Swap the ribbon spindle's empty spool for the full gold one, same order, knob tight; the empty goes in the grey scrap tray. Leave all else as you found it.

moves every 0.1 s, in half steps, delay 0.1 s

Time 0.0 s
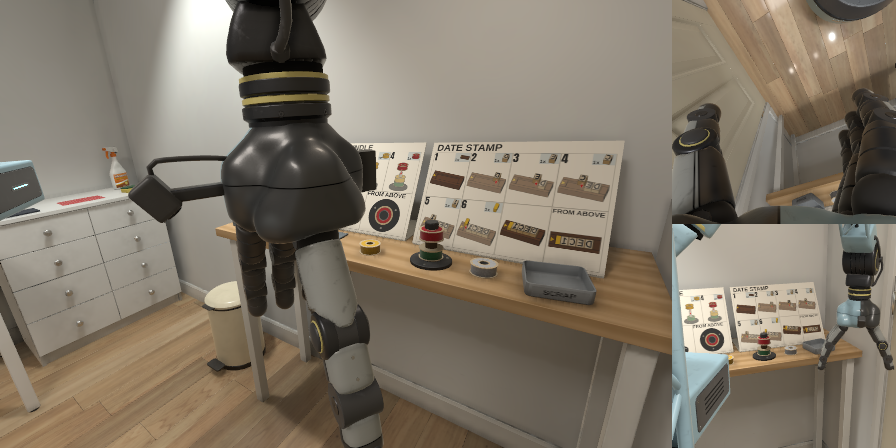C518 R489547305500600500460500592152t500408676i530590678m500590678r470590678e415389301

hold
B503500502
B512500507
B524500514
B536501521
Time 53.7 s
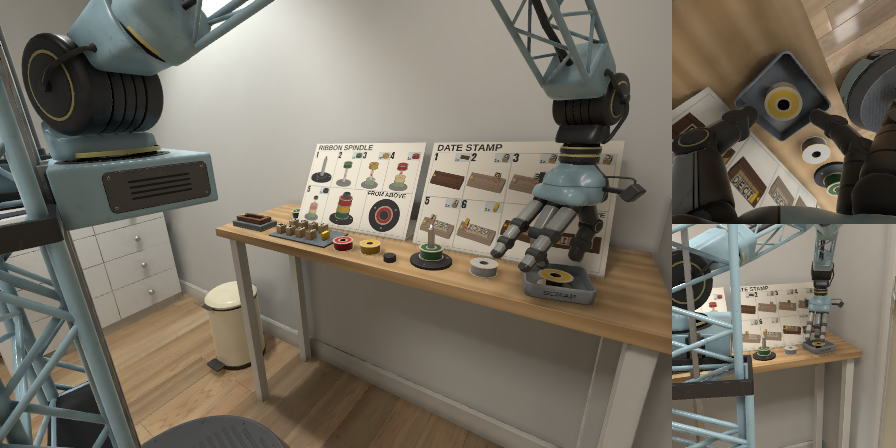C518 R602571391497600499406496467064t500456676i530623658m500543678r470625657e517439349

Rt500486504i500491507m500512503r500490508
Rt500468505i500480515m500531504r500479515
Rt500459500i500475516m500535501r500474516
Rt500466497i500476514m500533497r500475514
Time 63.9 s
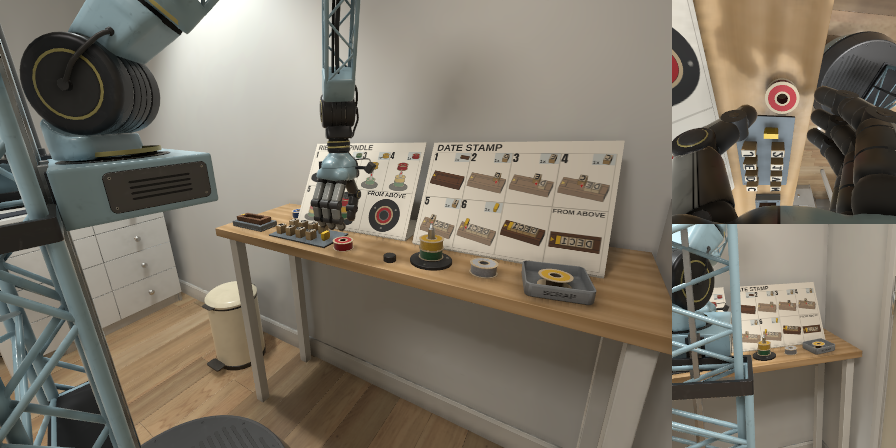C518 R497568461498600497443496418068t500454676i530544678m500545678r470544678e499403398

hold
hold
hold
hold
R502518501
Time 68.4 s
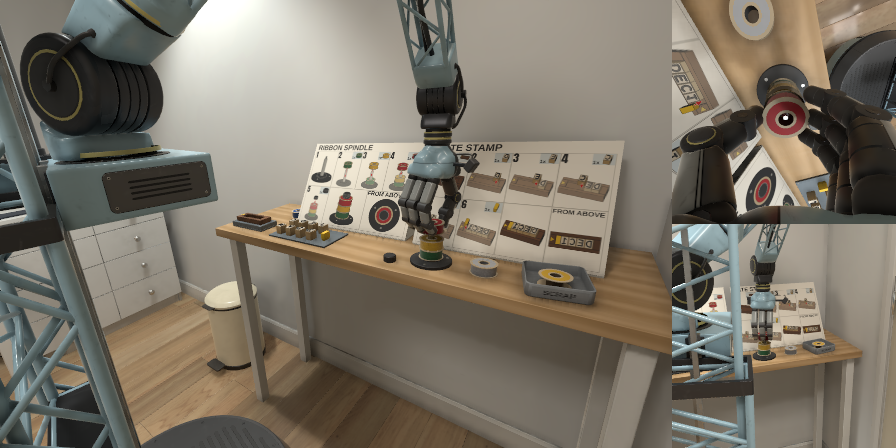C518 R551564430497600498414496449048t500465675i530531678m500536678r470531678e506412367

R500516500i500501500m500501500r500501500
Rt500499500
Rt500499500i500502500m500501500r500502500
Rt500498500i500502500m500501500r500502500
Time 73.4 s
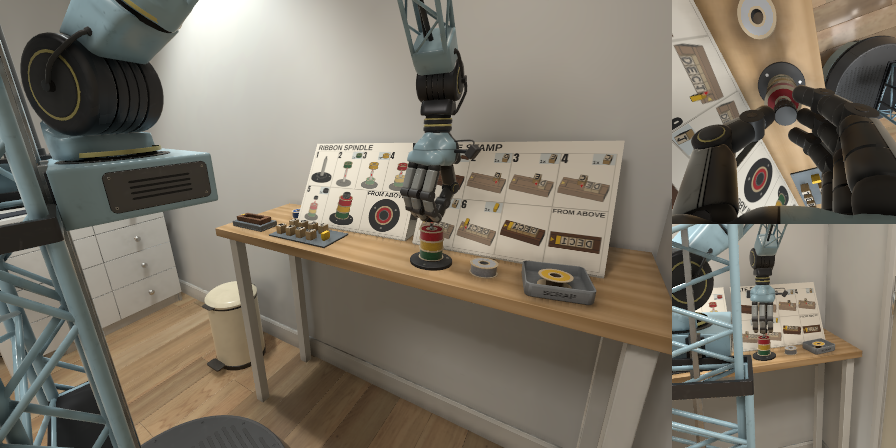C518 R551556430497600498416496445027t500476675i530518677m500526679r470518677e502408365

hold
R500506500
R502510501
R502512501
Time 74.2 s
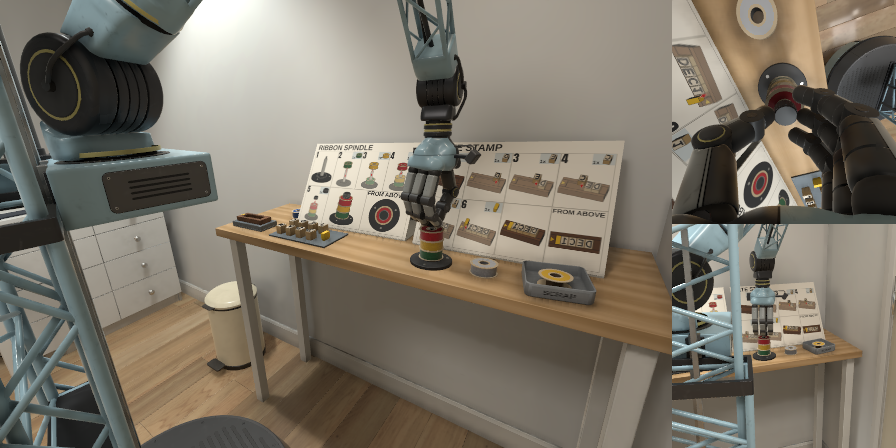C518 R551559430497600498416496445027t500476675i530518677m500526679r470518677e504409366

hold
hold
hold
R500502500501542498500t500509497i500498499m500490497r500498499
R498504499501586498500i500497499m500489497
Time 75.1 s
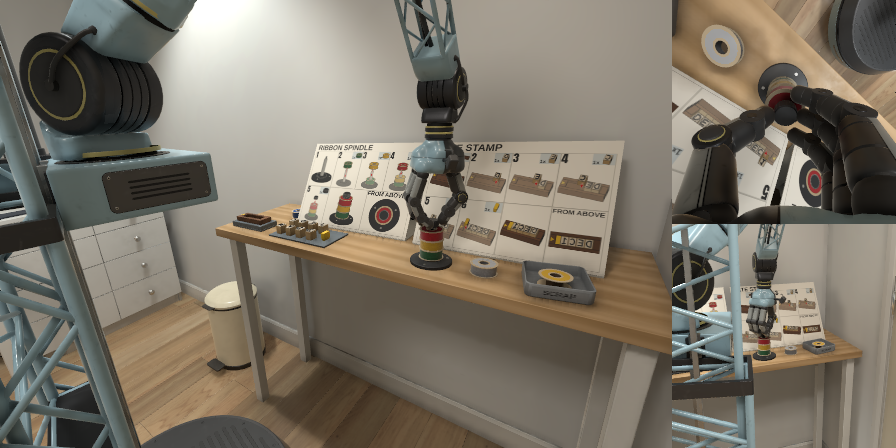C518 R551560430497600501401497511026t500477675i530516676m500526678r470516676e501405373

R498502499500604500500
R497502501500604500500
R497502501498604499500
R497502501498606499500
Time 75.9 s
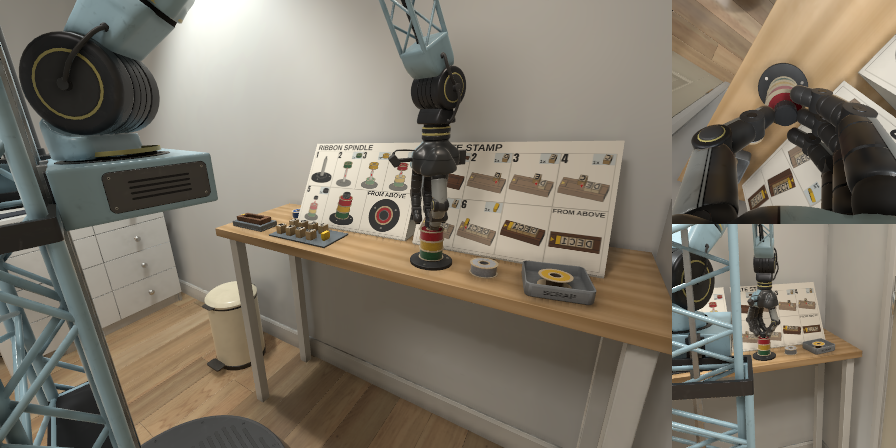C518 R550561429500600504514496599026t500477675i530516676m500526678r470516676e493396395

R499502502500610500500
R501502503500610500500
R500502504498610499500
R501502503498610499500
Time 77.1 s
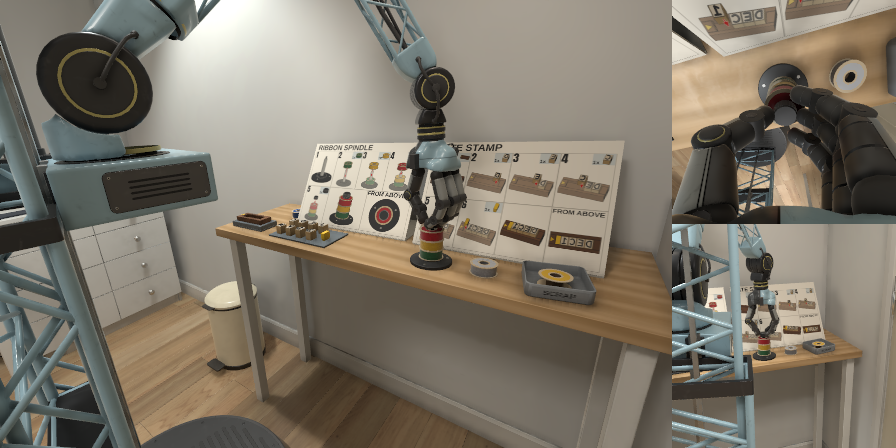C518 R550561430502600498552497415026t500476676i530516676m500525678r470516676e479398435

R503502499500600500500
R503502499499600502500
R501502498499600502500
R501502498500600500500
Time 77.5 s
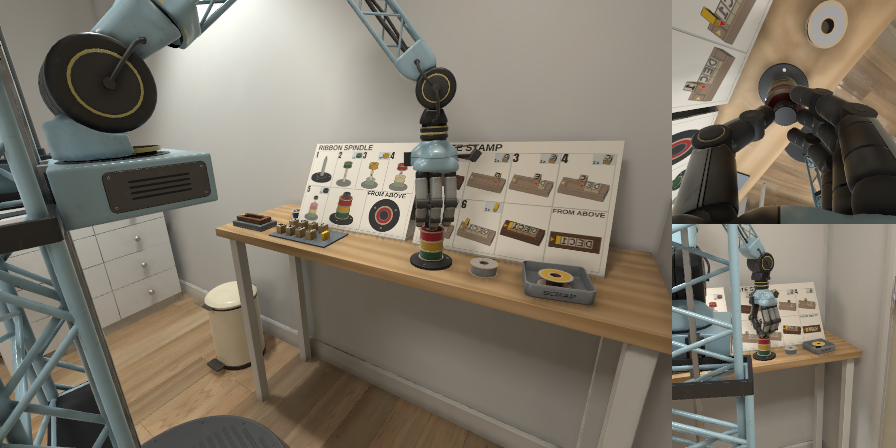C518 R550561430499600497478497403026t500476676i530516676m500525678r470516676e476404447

R501502498500600500500
R501502498500598500500t500505499m500494499
R499502497499596502500t500501500m500499500
R499502497499586502500t500499500i500501500m500501500r500501500
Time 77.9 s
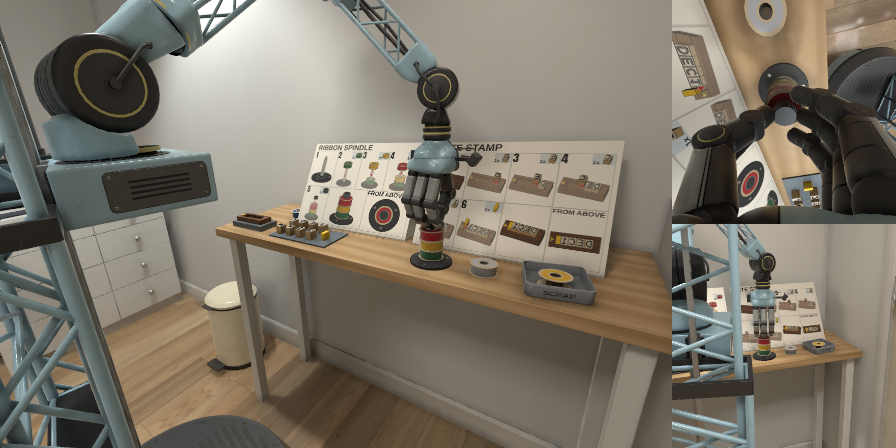C518 R551561429498600498417497445026t500476676i530516676m500526678r470516676e474410457

R501502498500552500500
R498502499t500499500i500502500m500501500r500502500
Rt500499500i500502500r500502500
Rt500495499i500505500m500504499r500505500
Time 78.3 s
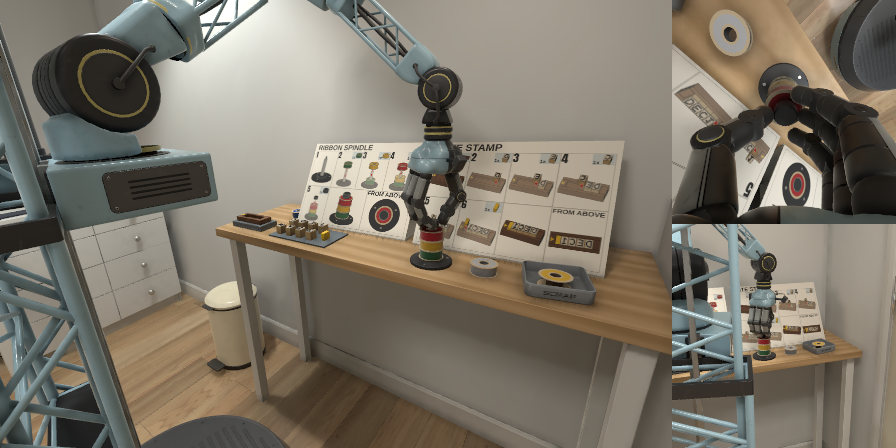C518 R551561429497600499402497483030t500475676i530517676m500527679r470517676e473414461

Rt500492499i500510501m500505499r500510501
R500500500500474500500t500493500i500510502m500503500r500510502
R500500500500436500500t500497500m500500501
R500500500500412500500i500504501m500498500r500504501
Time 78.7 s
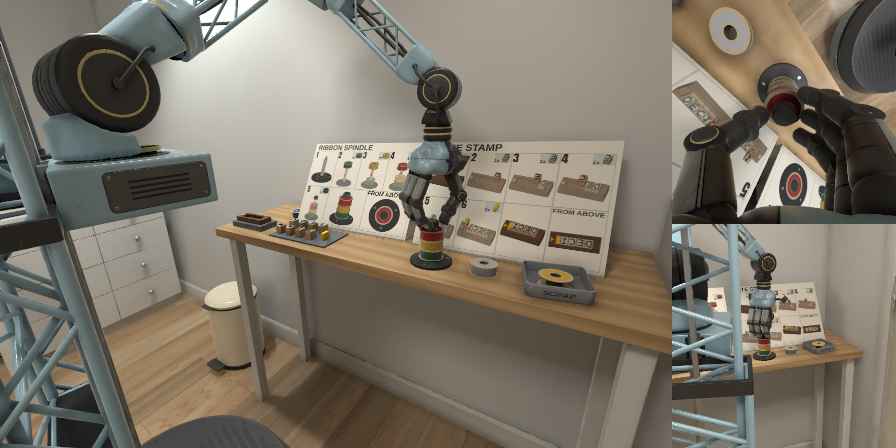C518 R550561429497600499403497475040t500468675i530525677m500531678r470525677e473413460

R499498502500402500500t500501500
R499498502500400500500
R500498500500400500500i500501500
R500500500500400500500
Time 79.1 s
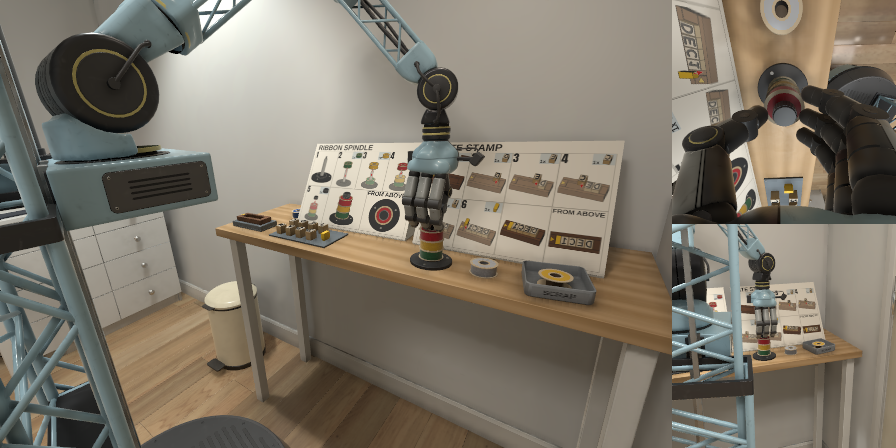C518 R550561429498600497443496418038t500468675i530529678m500530678r470529678e475407452

R498500499501400498500
R498500499501402498500
R498498499500400500500
R497500501500398500500
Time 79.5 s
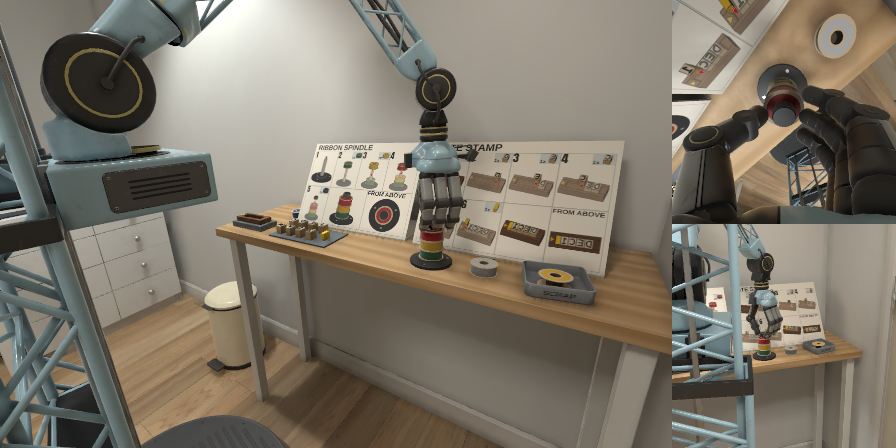C518 R551561429501600497515497401038t500468675i530529678m500529678r470529678e478401441

R498500499500396500500
R499498497500396500500
R500498500500396500500
R500500500500396500500
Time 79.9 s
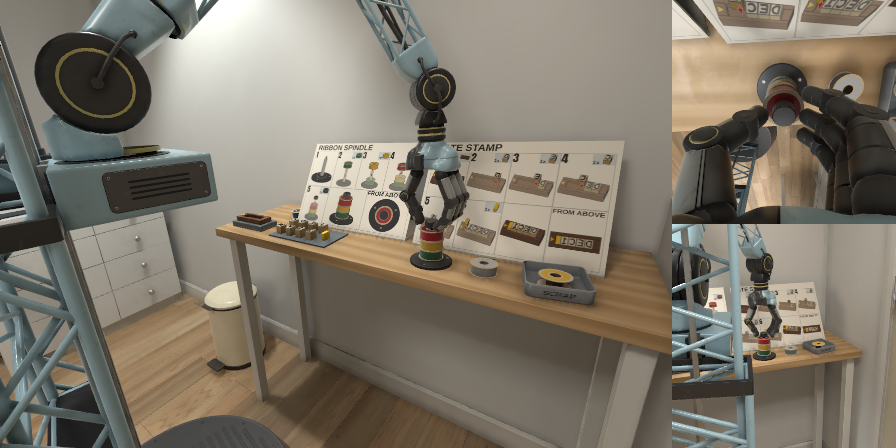C518 R550561429503600498581496441038t500468675i530529678m500529678r470529678e482397429

R501500498500394500500
R499498497502392501500
R499500497502392501500
R499500497500392500500
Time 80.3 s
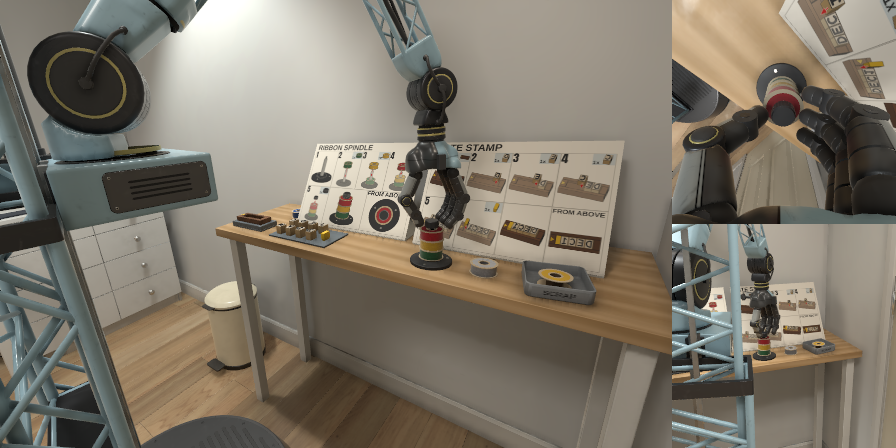C518 R550561430504600500598496518038t500468675i530529678m500529678r470529678e486395416

R500500500500392500500
R500500500502390501500
R501500498502390501500
R501500498500392500500
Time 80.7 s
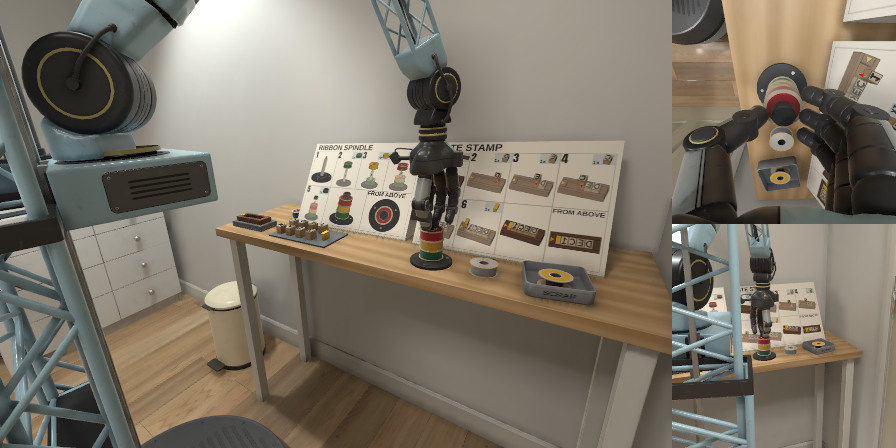C518 R550561430502600503553496585038t500468675i530529678m500529678r470529678e490395402

R502500501500392500500
R502500501499394502500
R501500498499396502500
R500502500502396501500
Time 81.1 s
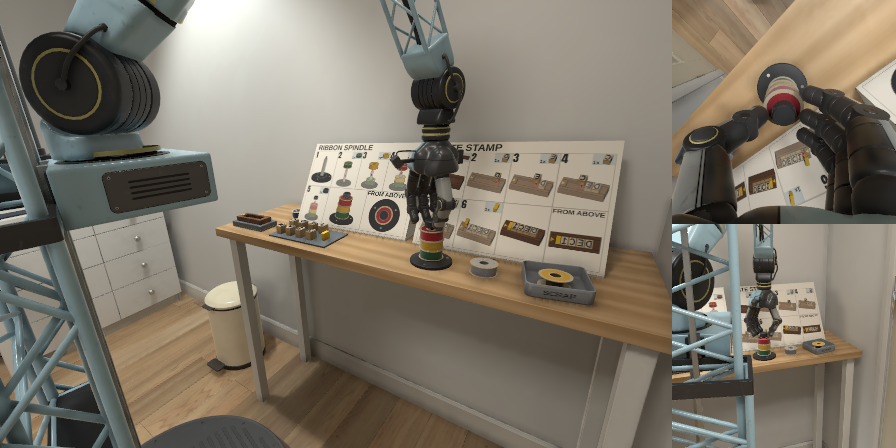C518 R551561430499600503474497596038t500468675i530529678m500529678r470529678e495398389

R500500500502396501500
R500500500502396501500
R501500503500396500500
R501500503500398500500
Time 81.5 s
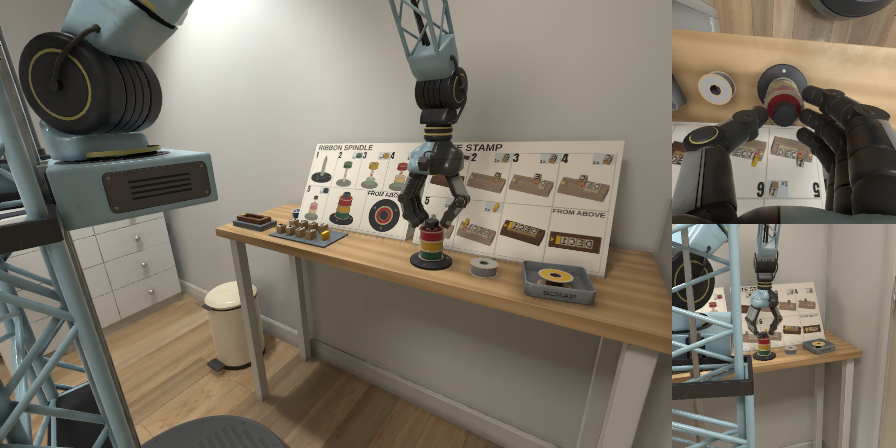C518 R551561430497600502413496549038t500468675i530529678m500529678r470529678e499402378

R502500501500400500500i500498500m500499500r500499500
R500502500500400500500t500504500i500495500m500495500r500495500
R499502502500402500500t500507500i500492500m500492500r500492500
R499500502502432501500t500510500i500495500m500495500r500495500
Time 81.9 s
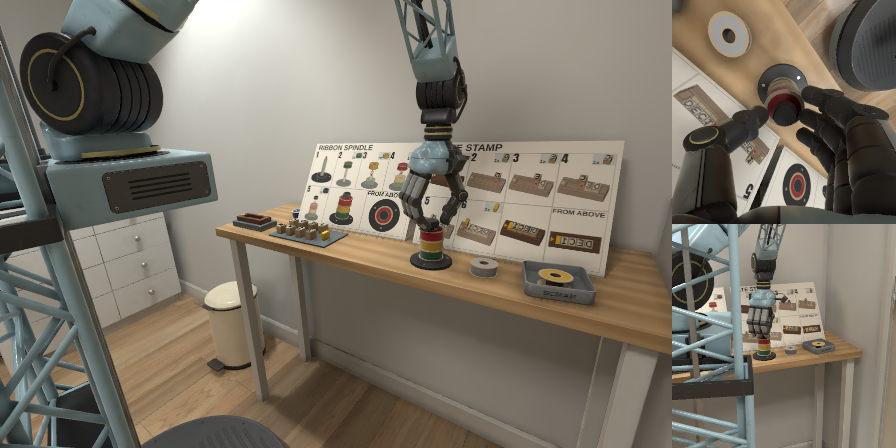C518 R551561430497600499404497474036t500469675i530528678m500528678r470528678e503407369

R500500500500472500500t500504500i500495500m500501500r500495500
R500500500500494500500t500499500i500499500m500498499r500499500
Rt500503498i500498499m500494498r500498499
Rt500507497i500497498m500492498r500497498
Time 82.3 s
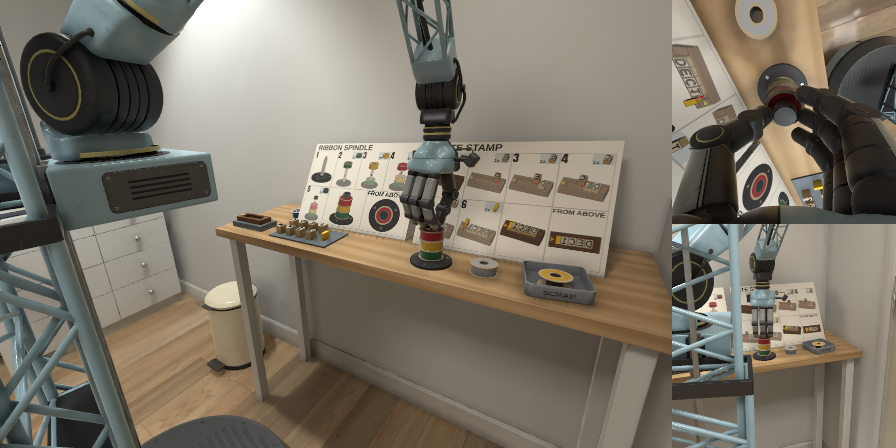C518 R551561430497600498416497445030t500474676i530521678m500527678r470522678e504410366

R500500500500502500500t500510497i500496498m500492498r500496498
R500500500500530500500r500497499
R499500497500572500500i500498500m500492498
R499498497500596500500
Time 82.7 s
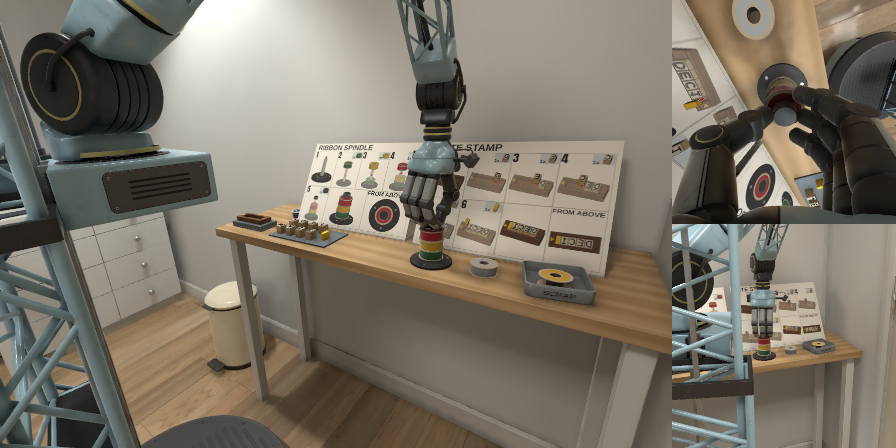C518 R551561430497600499412497453027t500475675i530518676m500526678r470518676e504409367

R499500497500600500500
R498500499500602500500i500499500m500491498r500499500
R498498499498604499500
R498500499498604499500
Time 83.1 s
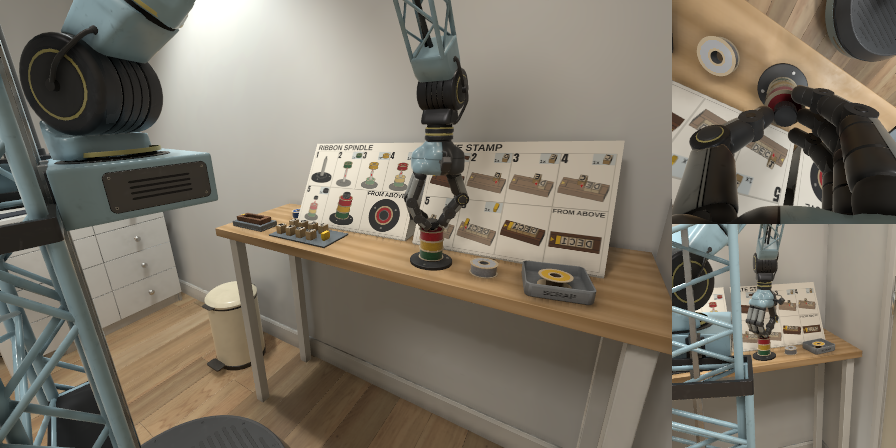C518 R551561430497600501403496525027t500475675i530517676m500526678r470517676e501404375

R498500499500604500500
R498498499500604500500
R498500499500604500500
R497500501500604500500
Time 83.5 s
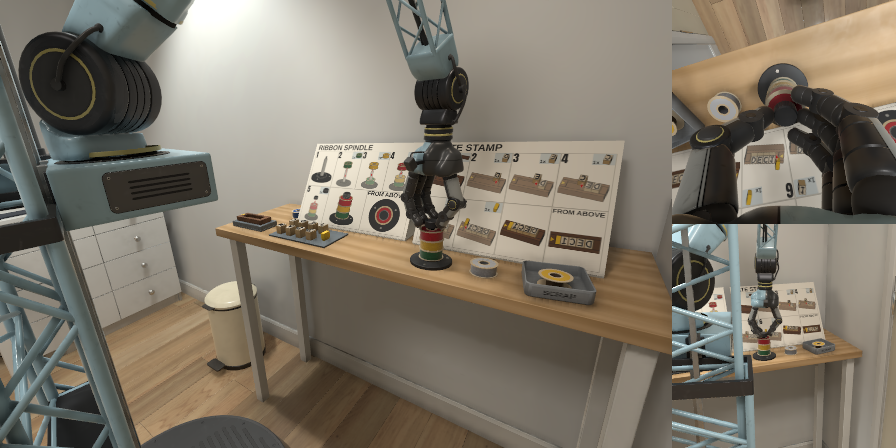C518 R551561429498600503450496586027t500476675i530516676m500526679r470517676e496399385

R497500501498606499500
R499500502498610499500
R499498502500610500500
R499500502500610500500
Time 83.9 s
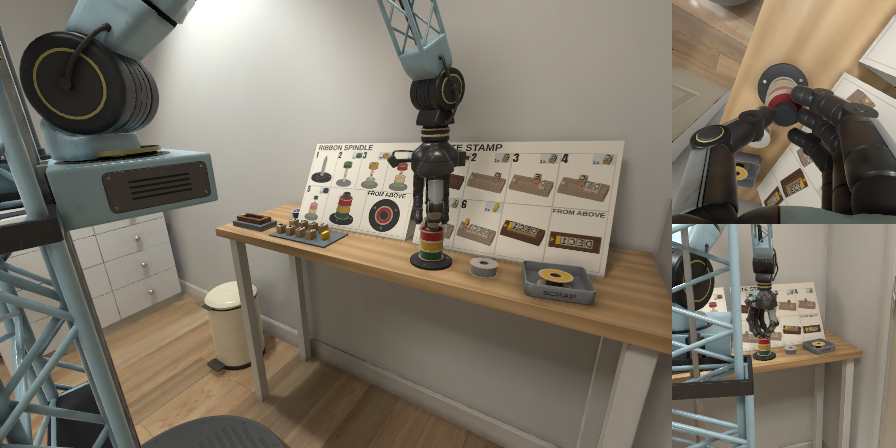C518 R550561429501600503528496596027t500476675i530516676m500526679r470517676e492396397

R499500502500610500500
R501500503498610499500
R501500503498608499500
R501500503500608500500
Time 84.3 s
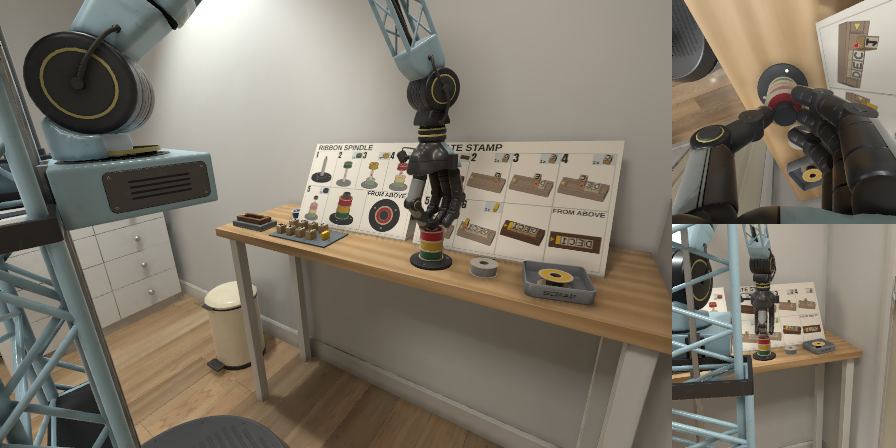C518 R550561429503600502590496543027t500475675i530516676m500526679r470517676e487394411

R502500501500608500500t500509497i500499500m500490497r500499500
R502500501499606502500
R502500501499604502500
R502500501500604500500
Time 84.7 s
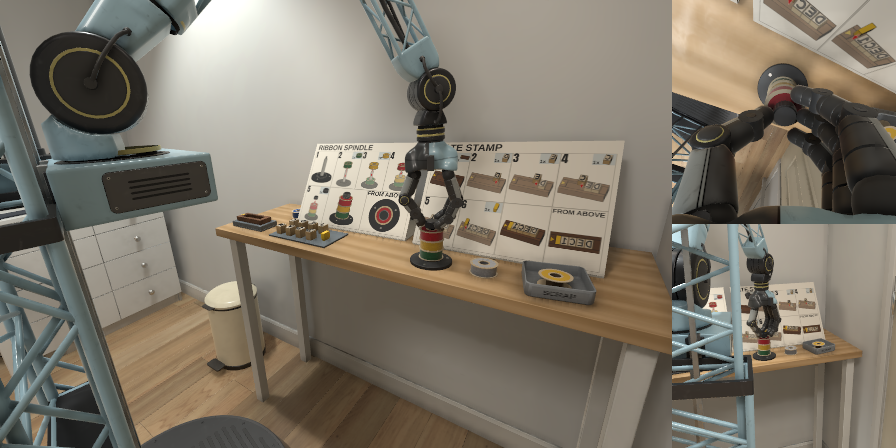C518 R550561430503600499593497464027t500475675i530516676m500526678r470516676e483396425

R502500501500604500500
R503500499500604500500
R503500499499602502500
R503500499499600502500
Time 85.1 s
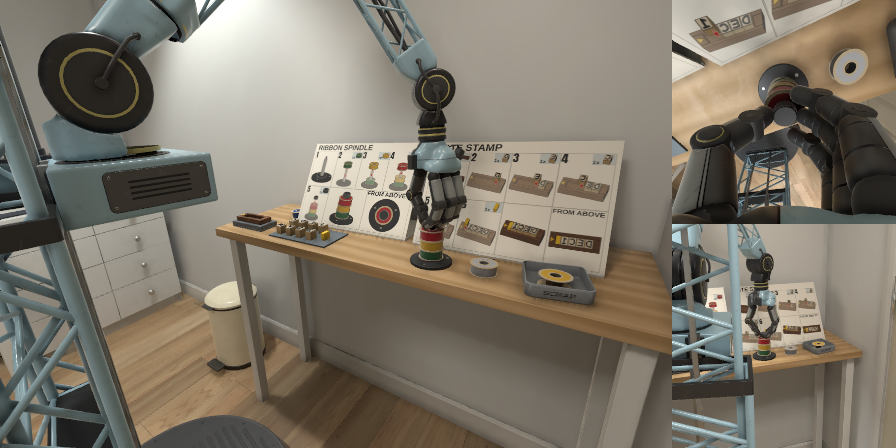C518 R550561430501600498539497408027t500475675i530516676m500526678r470516676e479399437

R503500499500600500500
R501500498500600500500
R501500498499600502500
R501502498499600502500
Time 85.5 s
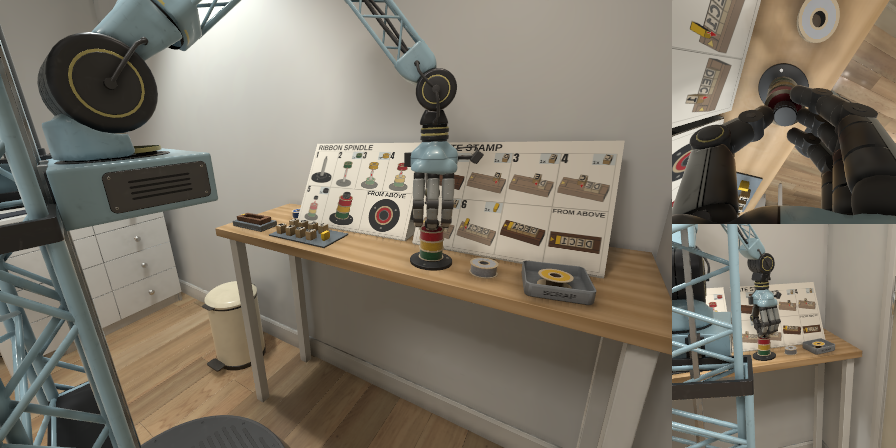C518 R550561430499600497465497406027t500475675i530515676m500526678r470516676e476405449

R501500498500598500500t500506498m500493498
R499500497500596500500t500502500m500498500
R499500497500594500500t500499500m500499500
R501500498500564500500i500501500m500501500r500501500
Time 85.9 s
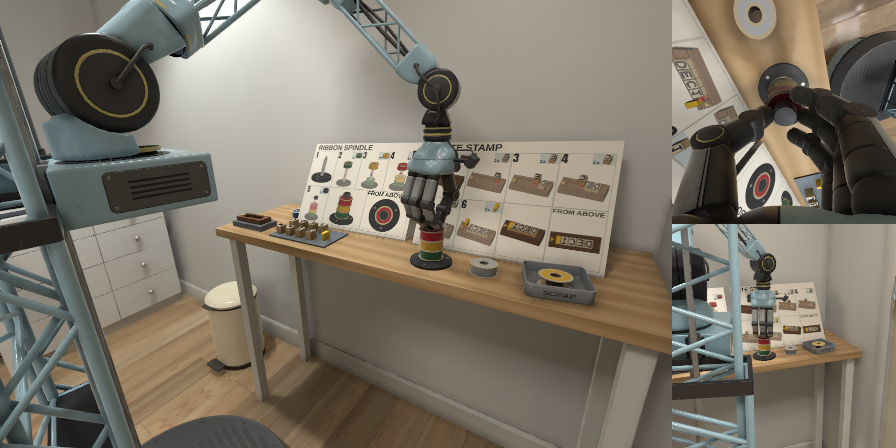C518 R551561429497600499411497455028t500475676i530515676m500526679r470516676e474411458

Rt500499500i500502500r500502500
Rt500499500m500501500
Rt500496500i500504500m500503500r500504500
R497500501500500500500t500494500i500509501m500505499r500509501
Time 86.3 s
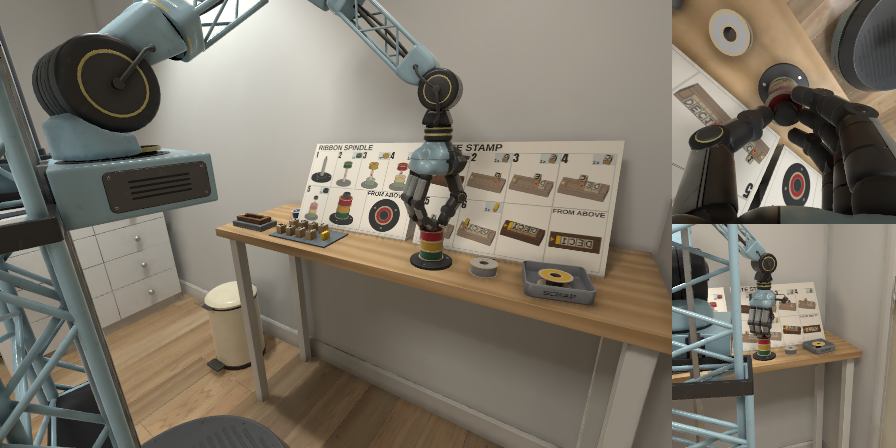C518 R551561429497600500402497483031t500474676i530517676m500528679r470517676e473414461

R498500499500486500500i500510501m500504499r500510501
R500500500500448500500t500498500i500508501m500501499r500508501
R500500500500416500500t500499500i500505501m500498500r500505501
R499500502500404500500
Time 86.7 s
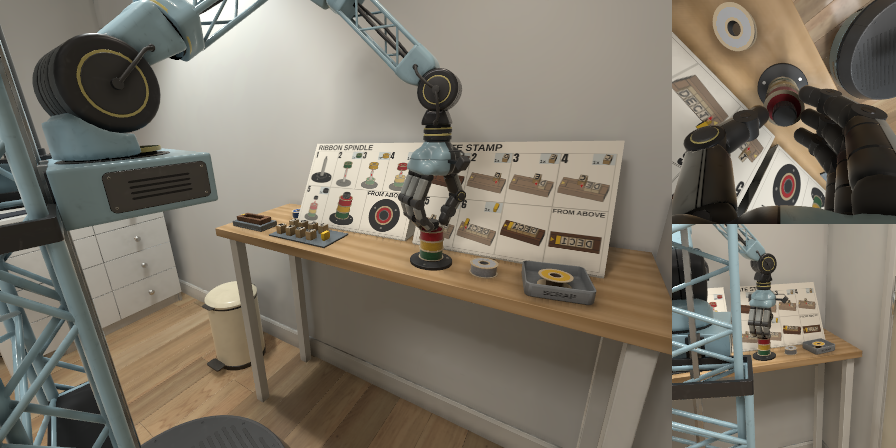C518 R551561429497600499406497466040t500469676i530526677m500532678r470527677e474412459

R499498502498404499500
R499498502498404499500i500501500
R497500501500402500500
R498500499500402500500
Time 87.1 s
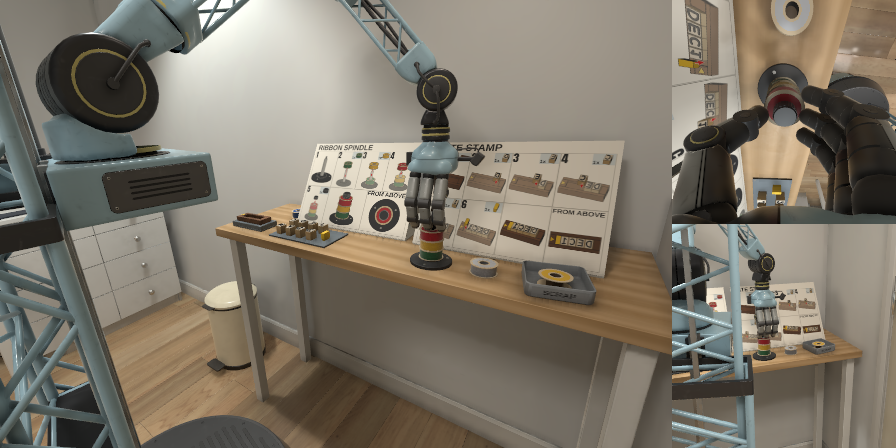C518 R551561429499600497453496412038t500468676i530529678m500530678r470529678e476406451

R500498500500400500500
R500498500500400500500
R498500499500398500500
R498500499500396500500
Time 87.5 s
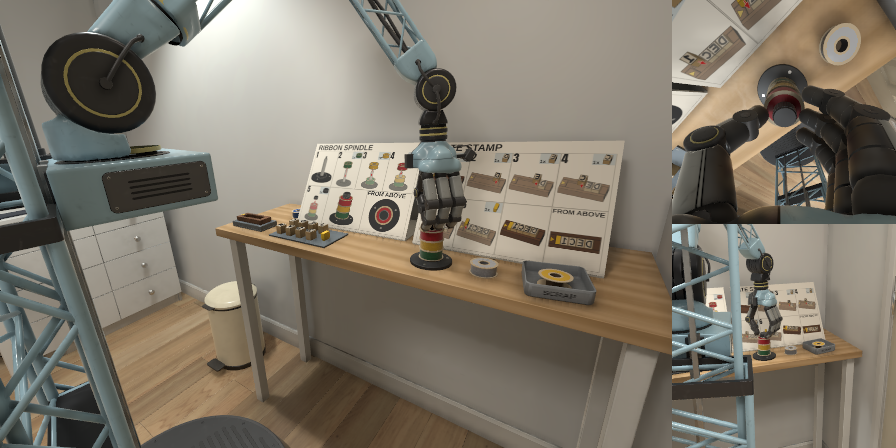C518 R551561430501600496517496402038t500468676i530529678m500530678r470529678e479401440

R498500499500396500500
R498498499502396501500
R499498497502396501500
R499500497500396500500
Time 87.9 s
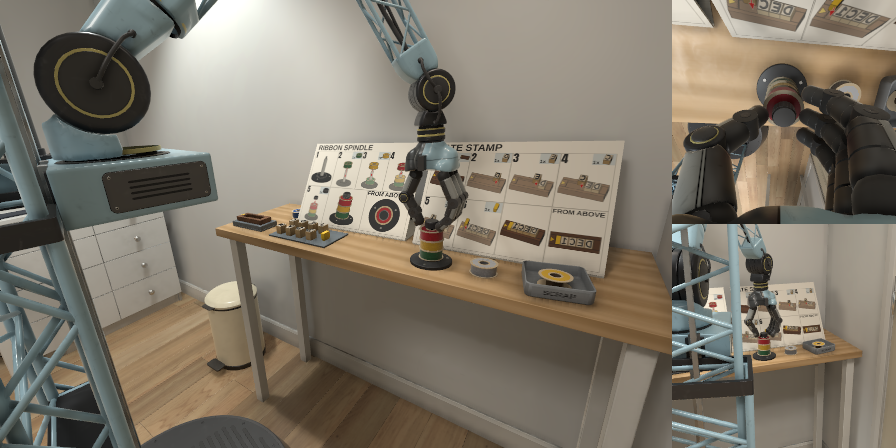C518 R550561430503600498587496452038t500468676i530529678m500530678r470529678e482397427

R500500500500394500500
R500500500502392501500
R501500498502392501500
R501500498500392500500
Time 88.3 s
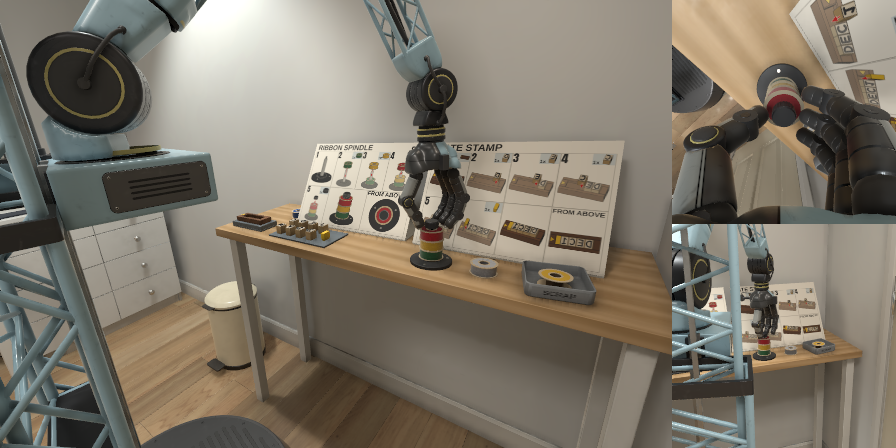C518 R550561430503600501595497530038t500468676i530529678m500530678r470529678e487395414

R500500500500390500500
R501500498502390501500
R502500497502392501500
R501500498500392500500
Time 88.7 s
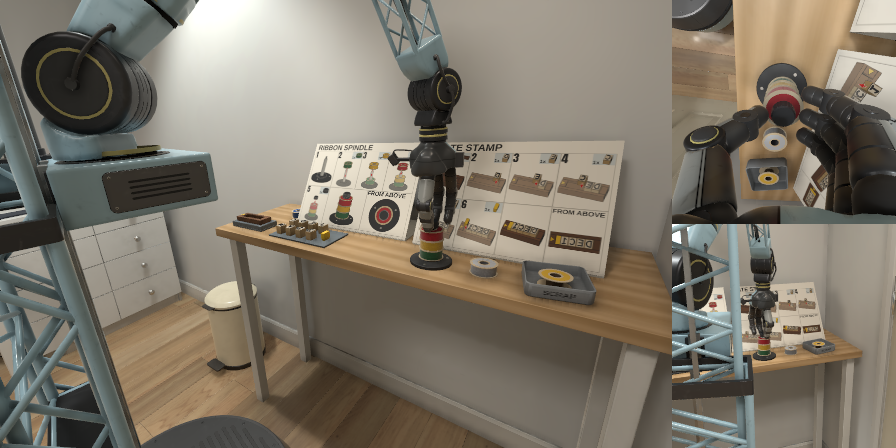C518 R550561430502600503542497591038t500468676i530529678m500530678r470529678e491395400

R500500500500392500500
R500500500499394502500
R502500501502396501500
R501500503502396501500
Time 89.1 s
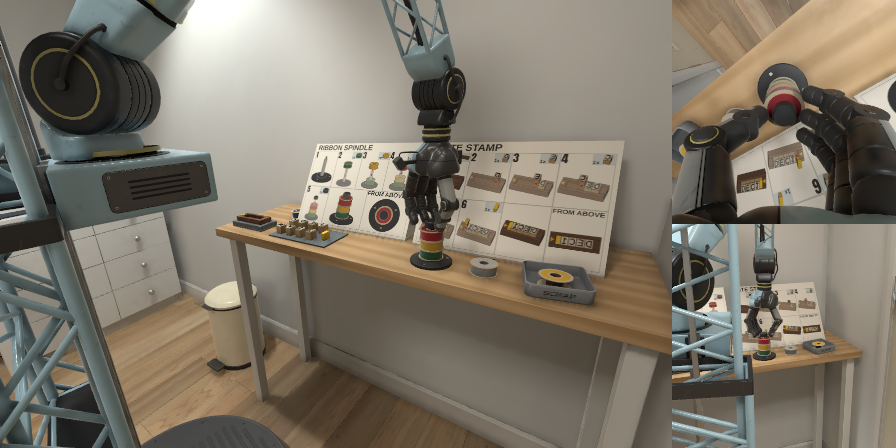C518 R551561429499600503462497592038t500468676i530529678m500530678r470529678e496399388

R500500500500396500500
R500500500500396500500
R501500503500398500500
R499500502500400500500
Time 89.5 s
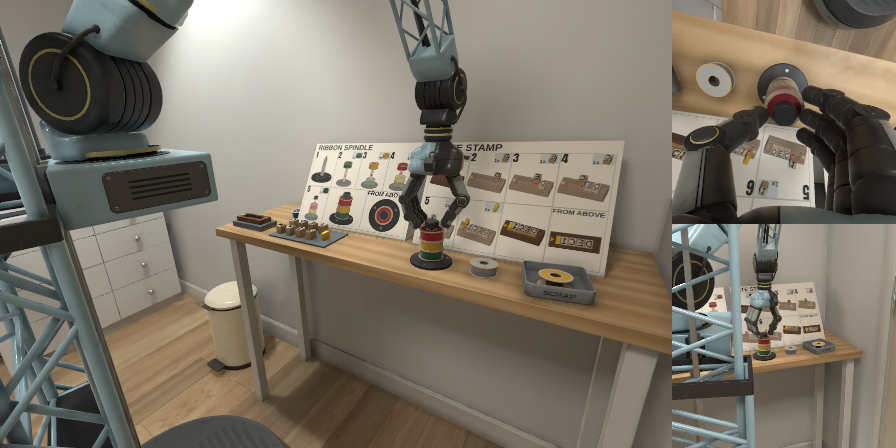C518 R551561430497600501407497538038t500468676i530529678m500530678r470529678e500403376

R499500502499400502500t500503500i500497500m500496500r500497500
R500502500501400503500t500507500i500493500m500493500r500494500
R502500501502416501500t500510500i500490500m500490500r500491500
R500500500500456500500t500505500i500495500m500499500r500496500
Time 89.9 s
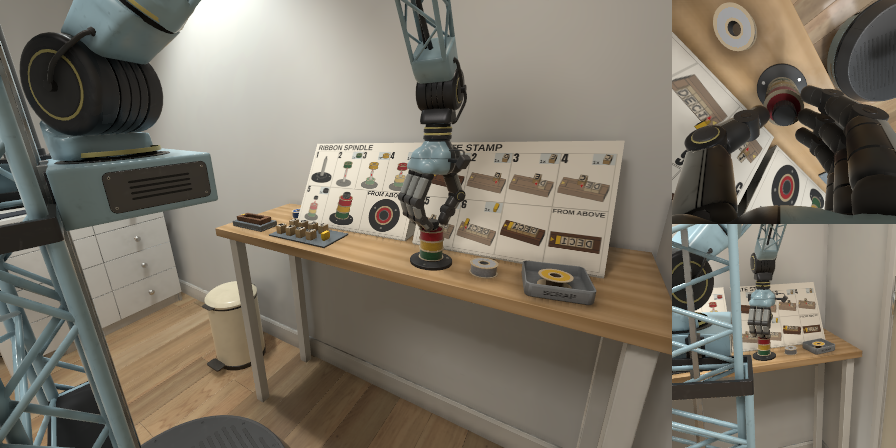C518 R551561430497600498407496463033t500471676i530527678m500527678r470526678e504409368

Rt500499500i500495500r500496500
R499500502500500500500t500502499i500500499m500496499r500501500
R498500499t500507498i500498499m500493498r500498499
R498500499500516500500t500511497i500497499m500491498r500497499
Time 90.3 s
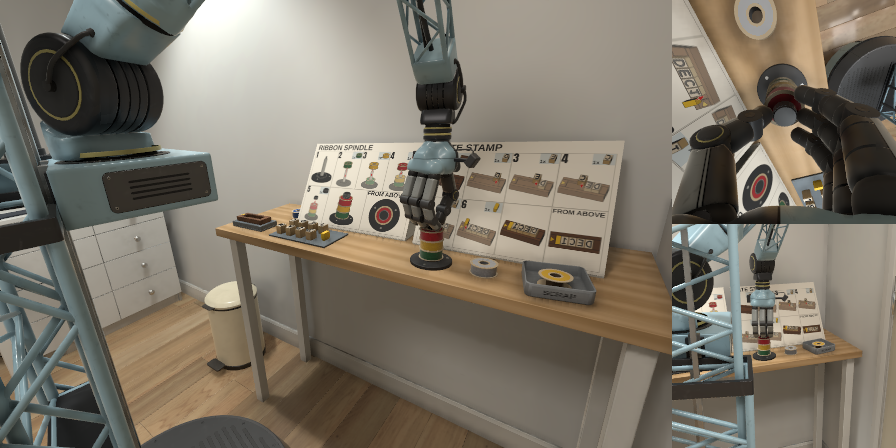C518 R551561430497600498416496445029t500474676i530520678m500526679r470521678e504410366

R500500500500556500500t500512496r500496499
R498500499500588500500i500497499
R498500499500600500500m500491498
R498500499500600500500
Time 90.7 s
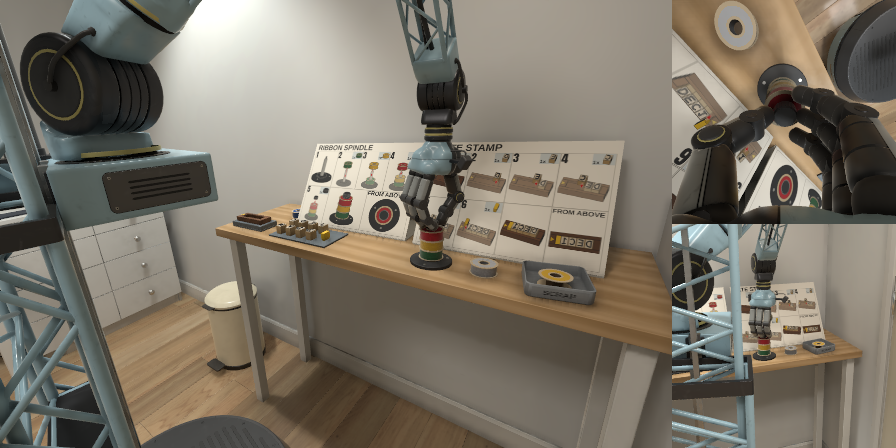C518 R551561430496600499405496470026t500476676i530517677m500525679r470518677e503407370

R498500499498602499500t500510497
R498500499498604499500m500490497
R498500499500606500500
R498500499501606498500
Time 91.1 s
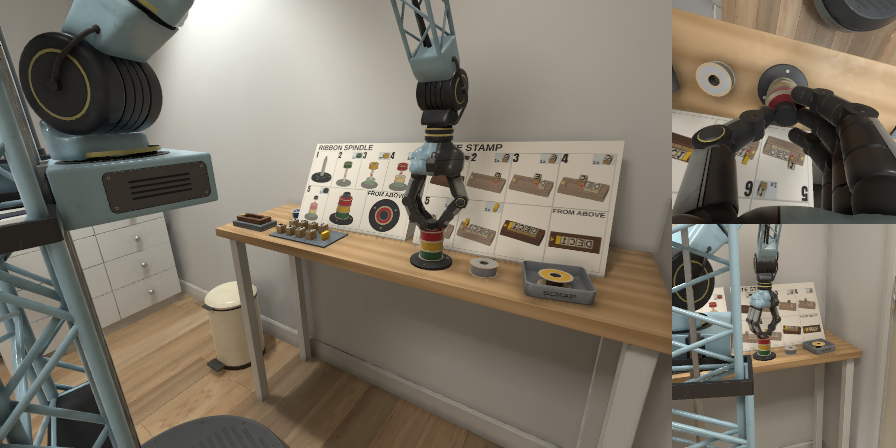C518 R551561430497600502415496553026t500476675i530516676m500526679r470518677e499402379

R497500501498604499500
R499500502498604499500
R499500502500606500500
R499500502500608500500
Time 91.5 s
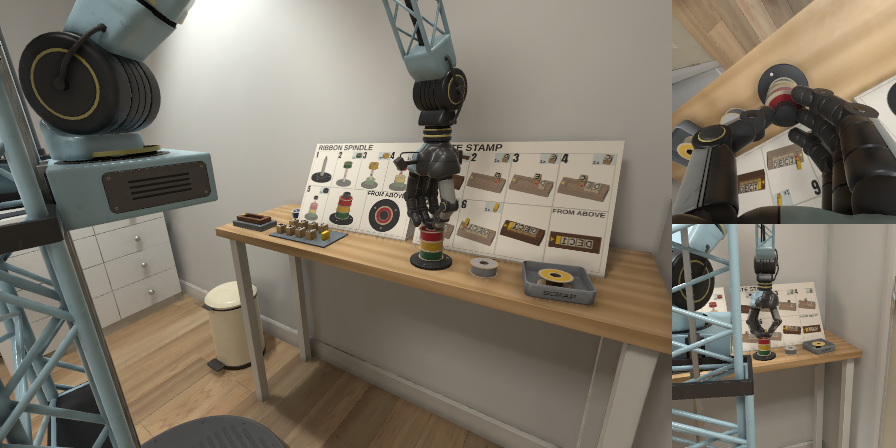C518 R551561429499600503479497598026t500477676i530516676m500526679r470518677e495398390

R499500502500608500500
R501500503498610499500
R501500503498610499500
R501500503500610500500
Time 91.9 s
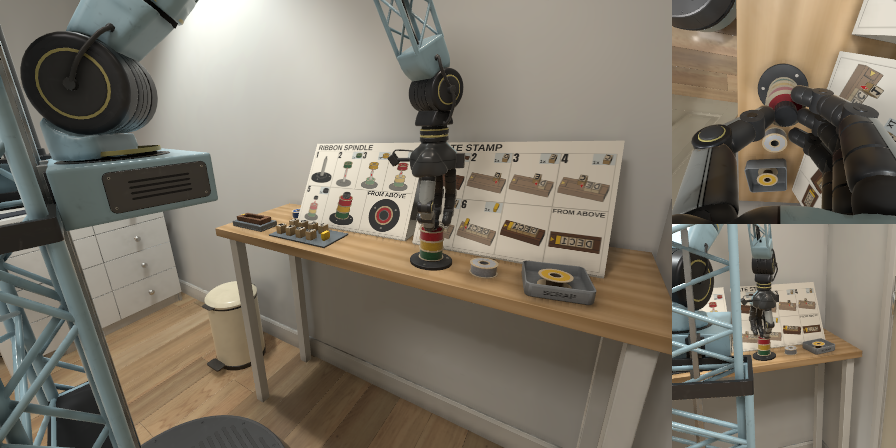C518 R550561429502600503558496581026t500477676i530516676m500526679r470517677e490395403

R502500501500610500500
R503500502498610499500
R503500502498608499500
R502500501500606500500
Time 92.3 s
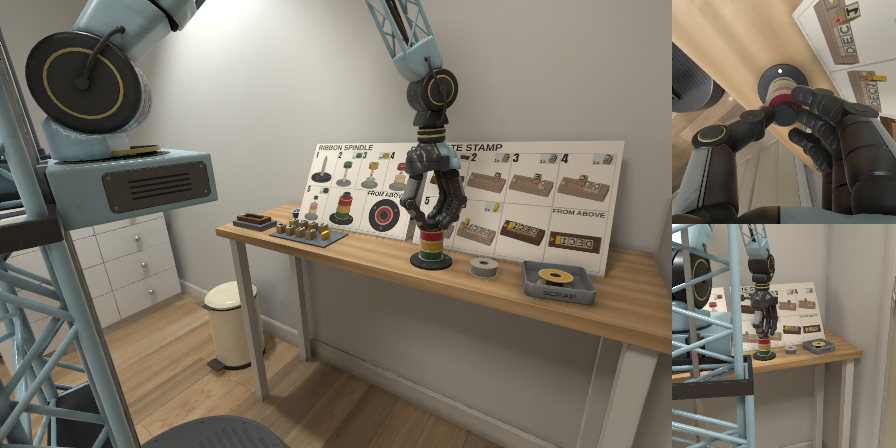C518 R550562430503600501599497511026t500476676i530516676m500526679r470517677e486395416

R503500499500604500500
R503500499499604502500
R503500499499604502500
R503500499500604500500
